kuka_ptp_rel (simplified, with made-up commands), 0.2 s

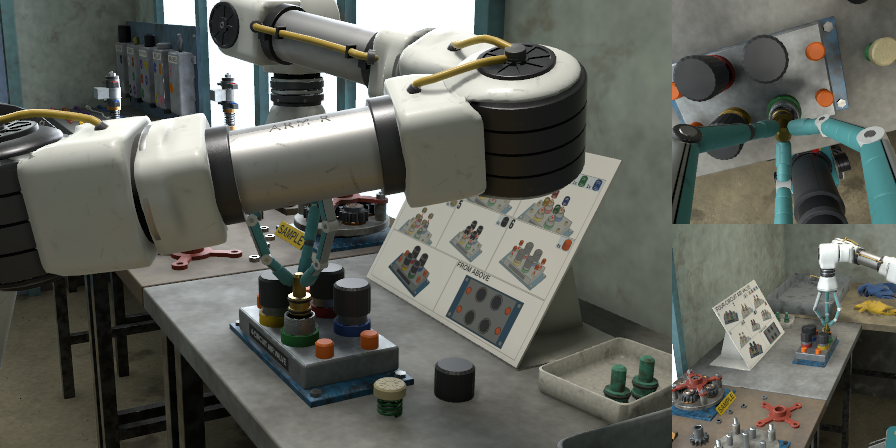R joints 111 32 -75 135 110 -99 -116, 420 -21 121, 0 0 -100, -75 -67 0, 10, tips 0 -12 198, 9 5 199, -10 6 199. Torso joints 200. Camera -18 -870 433, 48 84 -25, 87 -50 0

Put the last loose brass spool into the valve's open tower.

PTP_REL {A1 -0.87, A2 0.09, A3 -0.70, A4 0.62, A5 -1.28, A6 0.42, A7 0.22}
GRIP(0.0)
